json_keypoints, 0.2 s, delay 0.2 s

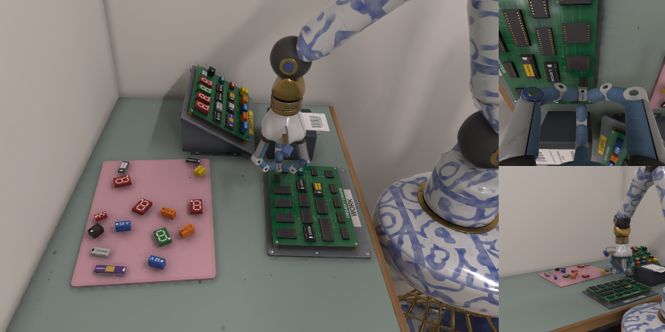R 431 -67 49, -2 -2 -100, 86 -51 -1, 17, tips 0 -14 133, 13 9 131, -17 9 133. Base. Camera 524 604 594, -3 -78 -63, -100 0 6
{"arm": {"points": [433.3, -64.9, 169.2, 415.1, -58.0, 49.3, 446.8, -76.6, 49.1], "thumb": [0.0, -13.7, 133.2], "index": [13.2, 9.4, 131.0], "middle": [-16.8, 9.5, 132.5]}, "base": [0.0, 0.0, 0.000]}

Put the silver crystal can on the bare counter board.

{"arm": {"points": [434.2, -65.3, 164.6, 422.3, -62.2, 44.7, 441.1, -73.3, 44.6], "thumb": [0.0, -11.0, 131.0], "index": [11.1, 6.5, 129.4], "middle": [-16.7, 10.2, 132.6]}, "base": [0.1, 0.0, 0.000]}
